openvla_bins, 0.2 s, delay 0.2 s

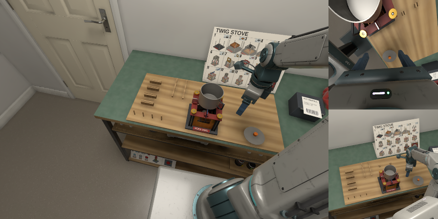R 318 -20 637, 0 58 82, 62 -64 46, 87. Camera 710, 0 -58 -81

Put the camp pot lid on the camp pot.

150 151 144 128 127 128 168
